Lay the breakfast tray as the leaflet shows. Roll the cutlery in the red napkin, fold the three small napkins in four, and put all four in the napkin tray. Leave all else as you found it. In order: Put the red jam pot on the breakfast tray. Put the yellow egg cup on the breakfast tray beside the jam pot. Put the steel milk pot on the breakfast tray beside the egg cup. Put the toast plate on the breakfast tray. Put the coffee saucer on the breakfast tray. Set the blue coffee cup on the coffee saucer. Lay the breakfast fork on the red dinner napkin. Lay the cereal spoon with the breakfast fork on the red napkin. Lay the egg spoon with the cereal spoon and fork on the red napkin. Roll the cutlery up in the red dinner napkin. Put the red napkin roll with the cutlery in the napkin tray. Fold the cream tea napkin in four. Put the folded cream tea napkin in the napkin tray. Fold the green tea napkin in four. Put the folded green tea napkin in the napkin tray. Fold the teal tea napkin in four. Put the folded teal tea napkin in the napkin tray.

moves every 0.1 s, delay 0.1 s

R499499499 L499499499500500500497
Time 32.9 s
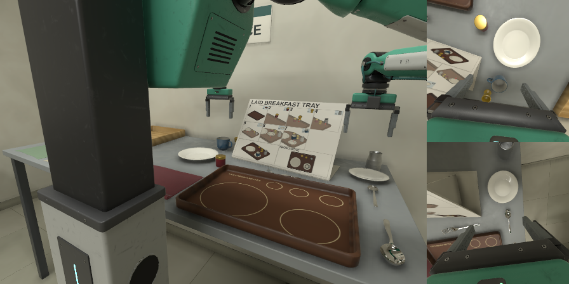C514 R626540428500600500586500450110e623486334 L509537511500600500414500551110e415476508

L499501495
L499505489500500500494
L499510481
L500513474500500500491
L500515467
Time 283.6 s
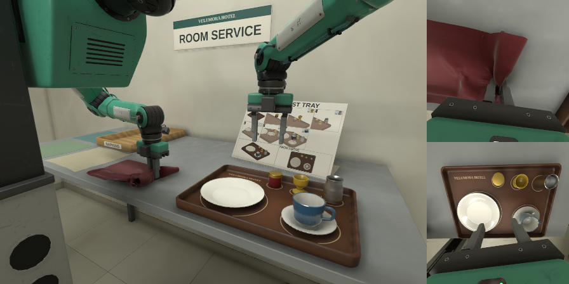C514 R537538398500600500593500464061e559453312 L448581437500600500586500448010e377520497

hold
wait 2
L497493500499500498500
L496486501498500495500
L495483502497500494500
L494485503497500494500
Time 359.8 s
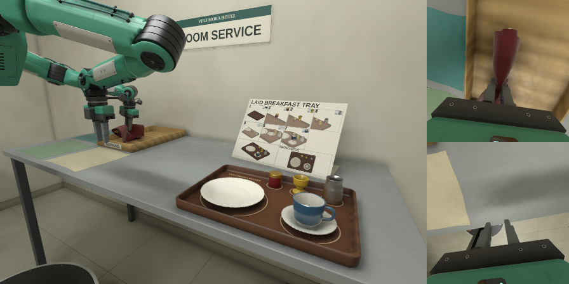C514 R399551448501600500586499448031e468477389 L379565570483598511584520450011e300488551

L515508490499500498500
L516506490499500497500
L515507490499500497500
L515507490499500497500
L514506491498500497500
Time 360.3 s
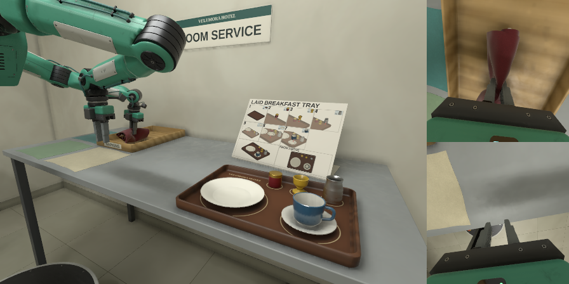C514 R399551448501600500586499448031e468477389 L388570565486599508585516449011e306491547

L513504491498500497500
L512503492498500495500
L512503492497500494500
L510502492496500494500
L510501492496500494500
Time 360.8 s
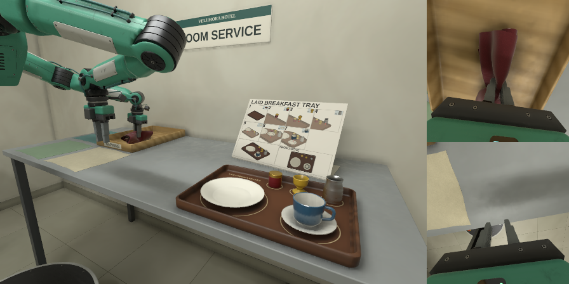C514 R399551448501600500586499448031e468477389 L395573560494600504586507449011e309493544

L510501493497500494500
L510501493497500493500
L510500493496500493500
L509500494496500494500
L510501493497500494500
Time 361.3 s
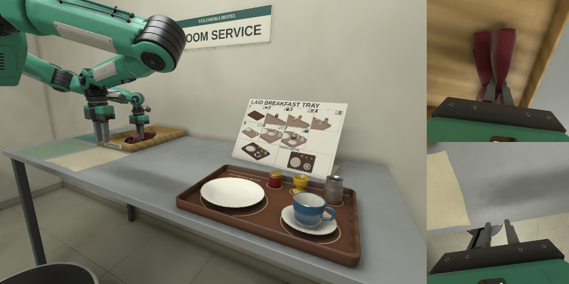C514 R399551448501600500586499448031e468477389 L401574557505600497586494449011e309496543

L509501494497500494500
L507500495497500495500
hold
L500499498
hold
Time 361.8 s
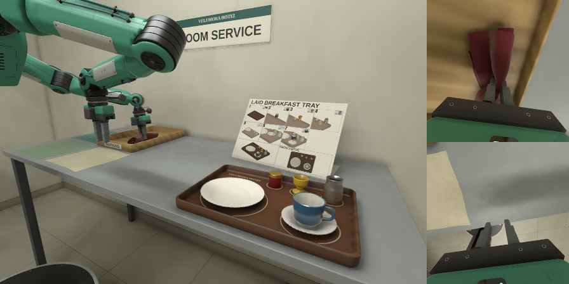C514 R399551448501600500586499448031e468477389 L405575554512599493585486449011e309497542

hold
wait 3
L499497499
hold
hold
L498499500
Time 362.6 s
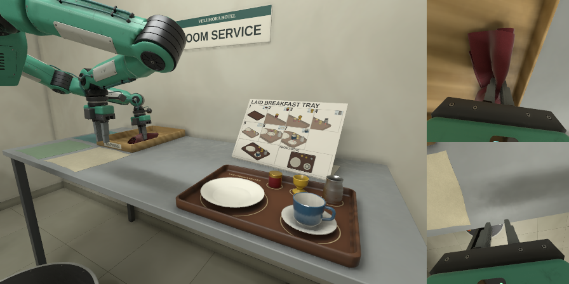C514 R399551448501600500586499448031e468477389 L405575554512599493585486449011e309497542

hold
L497498500499500498500
L497498501498500496500
L496498501497500494500
L497498500497500494500
L497498501497500494500
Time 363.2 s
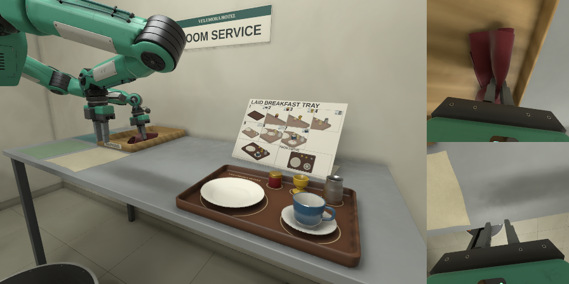C514 R399551448501600500586499448031e468477389 L404575555519598489584478450011e304499544

L497497501496500494500
L497497500496500494500
L496498501497500494500
L497498500497500494500
L496498501497500494500
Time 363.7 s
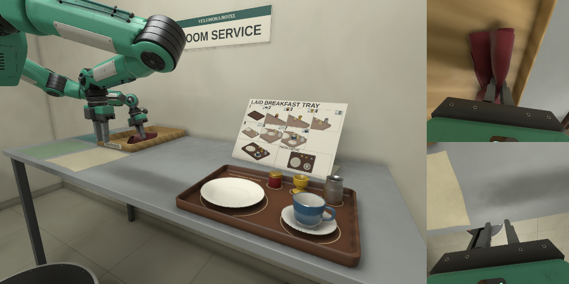C514 R399551448501600500586499448031e468477389 L403574555529594483581466452011e298502545

L497498501497500494500
L497498501496500494500
L496498501496500494500
L496498501497500494500
L497497500497500494500
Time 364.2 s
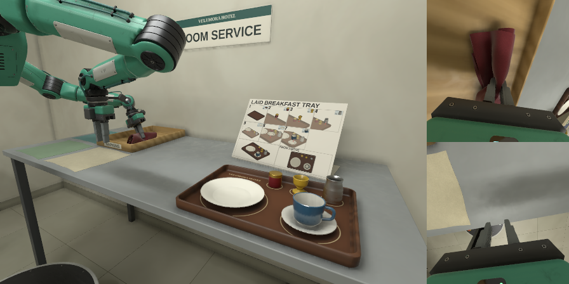C514 R399551448501600500586499448031e468477389 L402574556539589477577455454011e292505545

L497498500497500495500
L496499501497500495500
L496500501497500494500
L496500501496500494500
L497501501496500494500
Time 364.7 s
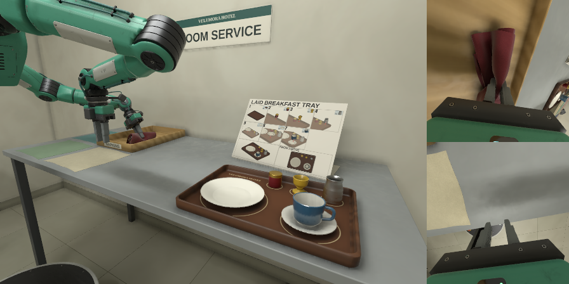C514 R399551448501600500586499448031e468477389 L401574557547584472572445457011e288508544

L496501501497500494500
L496501501497500494500
L496501501497500494500
L497501501497500494500
L497501501497500494500
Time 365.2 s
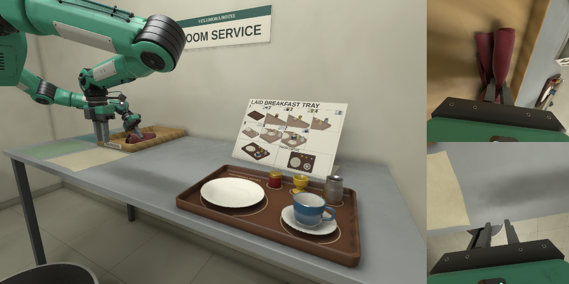C514 R399551448501600500586499448031e468477389 L400575558555576467566436461011e284512542

L496501500497500494500
L496500500497500494500
L496501501497500495500
L497501501497500495500
L497500501497500495500
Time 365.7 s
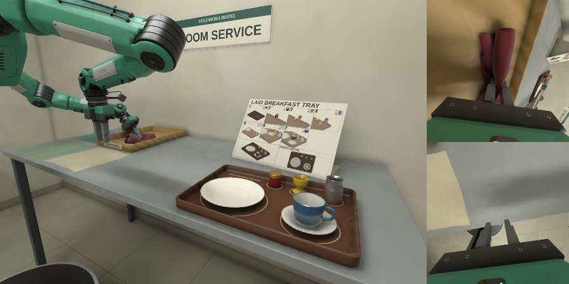C514 R399551448501600500586499448031e468477389 L398577558562569463559427464011e282515540

hold
hold
L499499499
hold
hold
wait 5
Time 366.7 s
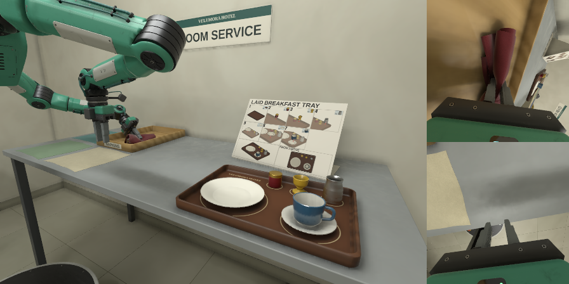C514 R399551448501600500586499448031e468477389 L398577558564567462557425466011e282516539

hold
hold
L498499500
L495500502
L492500503
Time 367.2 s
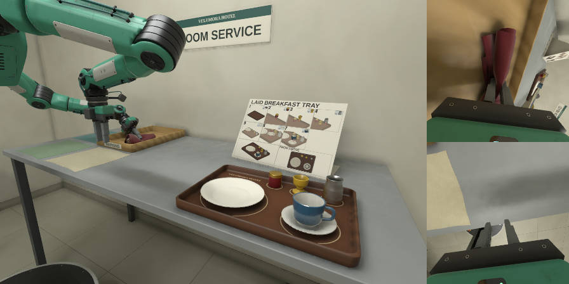C514 R399551448501600500586499448031e468477389 L398577559564567462557426465011e281516539

L493500502
hold
hold
L499499500
hold
hold
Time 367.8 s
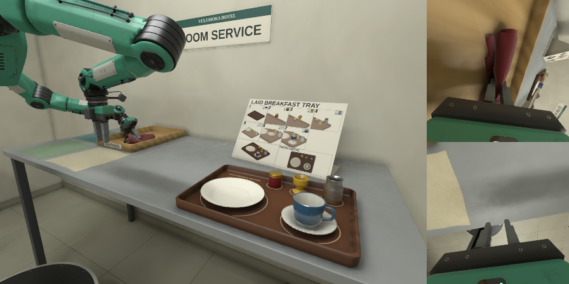C514 R399551448501600500586499448031e468477389 L396577559564567462557425466011e280516540

L499497500500500500511
L499496500
hold
L498498499
hold
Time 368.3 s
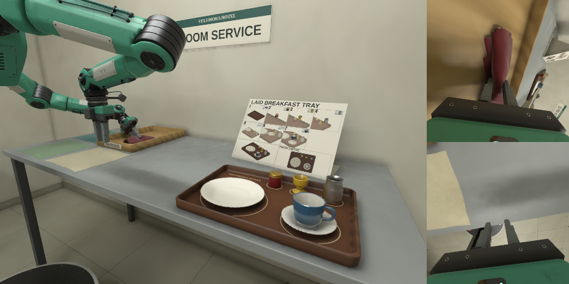C514 R399551448501600500586499448031e468477389 L396577560564567462557426466022e280516540

hold
hold
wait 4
L495495501
L492490504
L489488505
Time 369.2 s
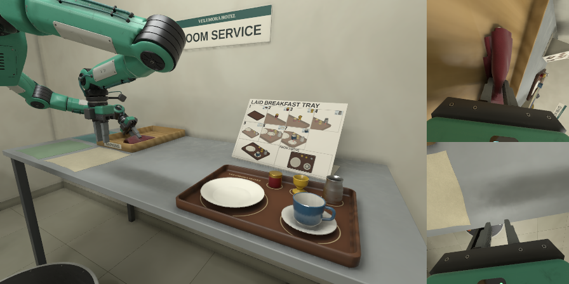C514 R399551448501600500586499448031e468477389 L395576560564567462557426466022e278515541

L489488505
L490489504
L492489503
L493490502502500503500
L493490501503500506503
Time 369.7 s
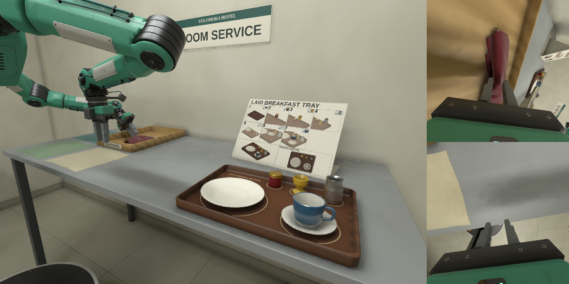C514 R399551448501600500586499448031e468477389 L391570562564567462558426466022e273513543

L493489498505500508500
L493490497505500509500
L494490496506500510500
L495489497506500510500
L495489497506500510500
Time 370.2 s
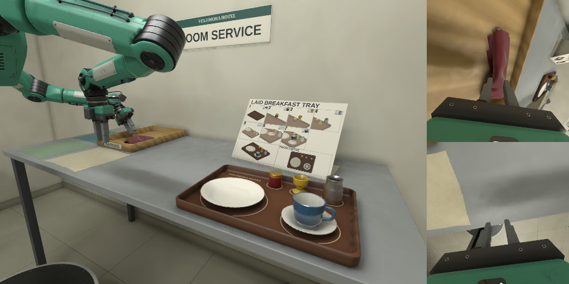C514 R399551448501600500586499448031e468477389 L388565562552580469568439459025e272506549

L494490497505500510504
L494489497505500510500
L494489497506501510500
L494489496506501510500
L494489496506500510500
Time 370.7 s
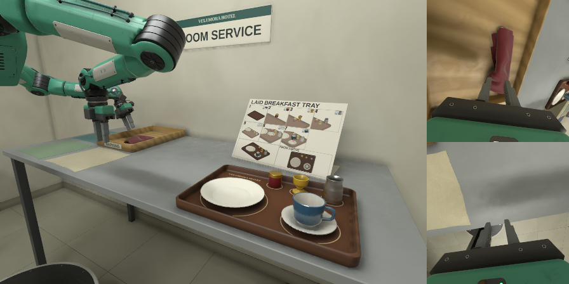C514 R399551448501600500586499448031e468477389 L385559560535591479578459453029e275498553

L494488497506500510500
L494489497505500510504
L494488498505500510500
L494489497506500510500
L495489497505500509500
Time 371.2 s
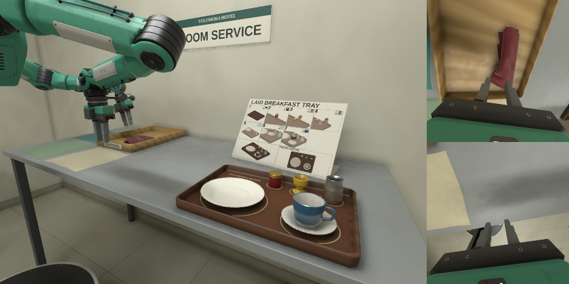C514 R399551448501600500586499448031e468477389 L383554559520597488584477450033e280491555

L494491497504500508500
L495492498504500506500
L496494498503500505500
hold
hold
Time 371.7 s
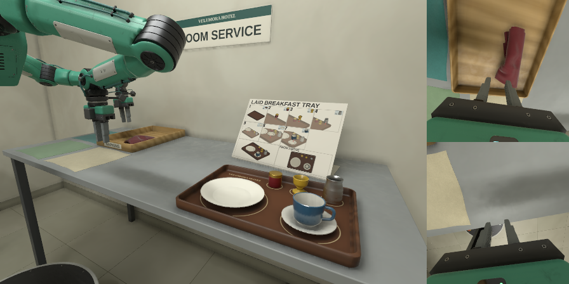C514 R399551448501600500586499448031e468477389 L381551558508600496586491449033e284487556

hold
hold
L501506497501500501508
L504513494501500502518
L507519492501501502500
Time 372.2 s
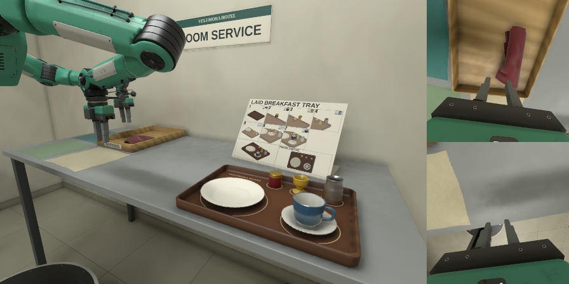C514 R399551448501600500586499448031e468477389 L382553557506600496586493449051e286489555

L508521493502500503509
L508522492502500503500
L508522492502500503506
L506523493502500502500
L505523494501500502500
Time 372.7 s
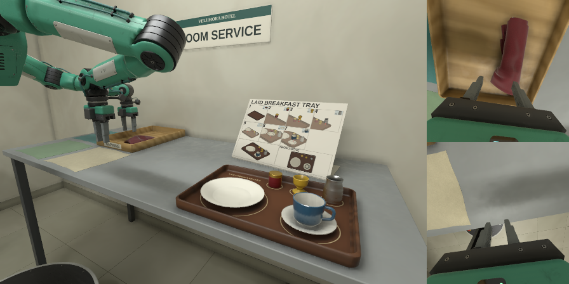C514 R399551448501600500586499448031e468477389 L387566554501600499586499449066e294493551

L502521496
L500520498
L499516499
L500511499
L499509500
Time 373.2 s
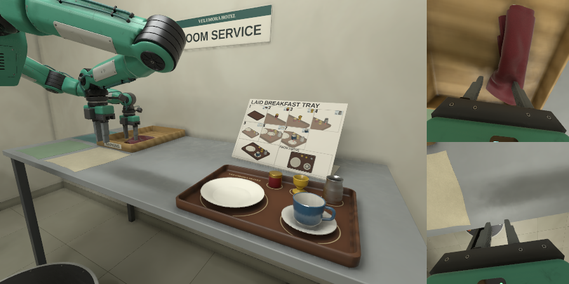C514 R399551448501600500586499448031e468477389 L388575552500600499586500449066e297497548

L498509500
L498509500
L498509500
L498507500
hold
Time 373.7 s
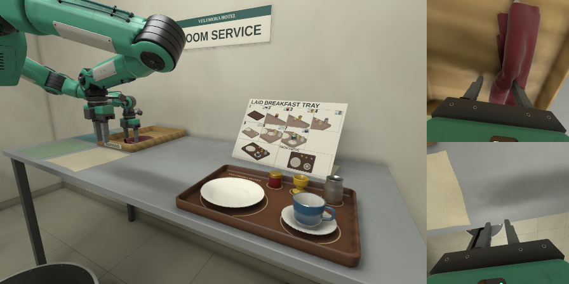C514 R399551447501600500586499448031e468477389 L388578552501600499586498448066e297499547

hold
L498501500501500501500
hold
hold
hold
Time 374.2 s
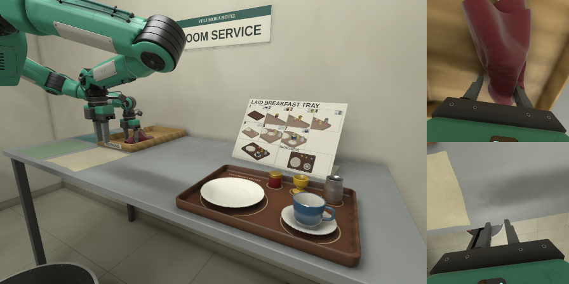C514 R399551448501600500586499448031e468477389 L388579553500600500586499449066e297499547

hold
hold
hold
L499500499500500500497
L500500498
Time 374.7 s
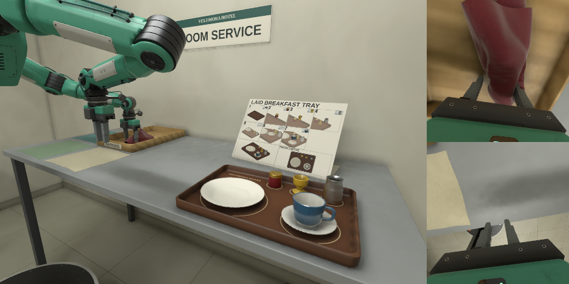C514 R399551448501600500586499448031e468477389 L388579553501600500586499449063e297499547

L501500498500500500497
L501500498
L501500498500500500497
hold
L500500498500500501497
